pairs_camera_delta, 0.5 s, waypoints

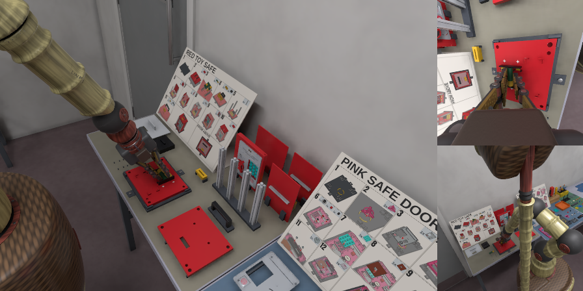R -183 85 935, 28 56 78, -76 62 -17, 13. Base. Camera 1514, 7 -77 -63

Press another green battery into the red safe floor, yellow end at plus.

position x=+0 y=+1 z=+0 rotation rx=-0.1 ry=+0.0 rz=+0.0 grip=+10 | base forward=+0 left=+0 turn_left=+0.0
